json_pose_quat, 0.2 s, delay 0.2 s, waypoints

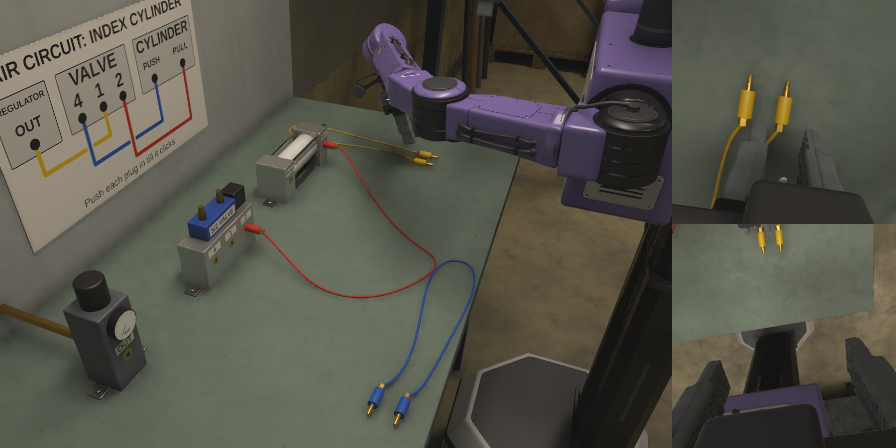R 336 -126 1230, 0 0 -100, 0 -100 0, 94. L 461 -98 931, -38 3 -93, 8 100 0, 28. Base. Camera 173 1064 1529, 31 -75 -58, -92 -38 0
{"right": {"position": [0.336, -0.126, 1.230], "rotation": [0.000, -1.000, -0.001, -0.001], "gripper": 0.094}, "left": {"position": [0.461, -0.098, 0.931], "rotation": [0.193, -0.038, -0.980, -0.007], "gripper": 0.028}, "base": [0.000, 0.000, 0.000]}

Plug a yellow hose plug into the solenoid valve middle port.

{"right": {"position": [0.336, -0.125, 1.230]}, "left": {"position": [0.447, -0.098, 0.898]}}
